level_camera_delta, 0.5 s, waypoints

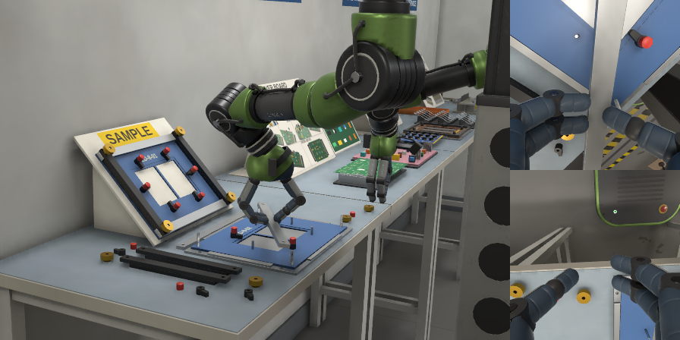R 294 387 1507, 0 100 0, -41 0 -91, 32, tips 0 -25 145, 12 24 146, -12 24 146. L 39 391 1269, 4 100 -4, 99 -3 12, 10, tips 0 15 128, 12 -12 129, -12 -12 129. Base. Camera 468, 1 22 98, 100 -3 0

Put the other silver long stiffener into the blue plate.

R500500500500500500501t500500500i500500500m500500500 L604522581503559494490t500481487i500514491m500514493 B500500500
